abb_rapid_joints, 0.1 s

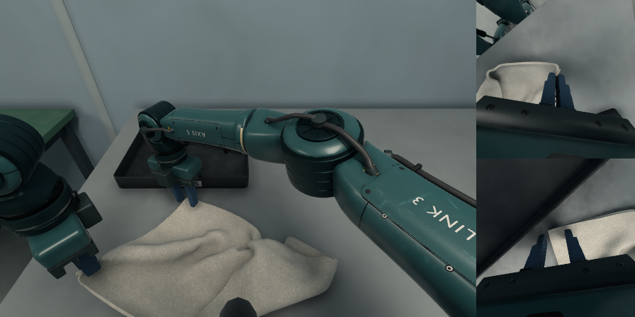R joints 89 -21 -108 40 -77 86 -93, 483 125 817, -6 -11 -99, -45 -88 12, 32. L joints 109 68 -105 142 98 -86 29, 281 224 907, -1 -1 -100, 70 71 -2, 4. Torso joints 315. Base. Head 0 40. Camera 114 0 1253, 77 0 -64, 0 -100 0
T_ROB_R: MoveAbsJ [89.0,-21.5,-107.7,39.5,-77.0,85.5,-93.3], vmax, fine, tool0;
T_ROB_R: g_MoveTo 32.3;
T_ROB_L: MoveAbsJ [109.5,67.7,-104.5,142.4,98.0,-85.8,28.9], vmax, fine, tool0;
T_ROB_L: g_MoveTo 4.0;
Set_torso [315.5];
Set_base [0.0,0.0,0.0];
Set_head [0.0,40.1];

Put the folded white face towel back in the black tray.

T_ROB_R: MoveAbsJ [88.4,-21.7,-107.9,38.8,-77.2,85.2,-93.6], vmax, fine, tool0;
T_ROB_L: MoveAbsJ [109.5,67.7,-104.6,142.3,98.0,-85.8,28.9], vmax, fine, tool0;
T_ROB_L: g_MoveTo 4.1;
Set_base [0.0,-0.1,0.0];
